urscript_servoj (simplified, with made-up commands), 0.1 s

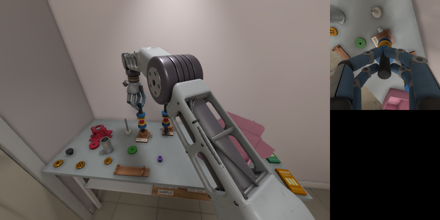R joints -35 51 46 0 84 60, 896 419 1025, -1 0 -100, 91 -42 -1, 3, tips 18 -12 143, 18 6 142, -18 17 146, -18 -19 147. Torso joints 366. Base. Camera 317 198 1360, 85 8 -52, 9 -100 0
servoj([-0.6095, 0.8921, 0.7975, 0.0034, 1.4647, 1.0432])
rq_move(250)
set_thumb([0.018, -0.012, 0.143])
set_index([0.018, 0.006, 0.142])
set_middle([-0.018, 0.017, 0.146])
set_ring([-0.018, -0.019, 0.147])
set_torso([0.366])
set_base([0.000, 0.000, 0.0000])

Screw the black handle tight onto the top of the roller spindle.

servoj([-0.5976, 0.8958, 0.7878, 0.0034, 1.4611, 1.5720])
rq_move(233)
set_thumb([0.018, -0.012, 0.144])
set_index([0.018, 0.008, 0.143])
set_middle([-0.018, 0.005, 0.142])
set_ring([-0.018, -0.005, 0.142])
set_base([0.000, 0.000, 0.0002])
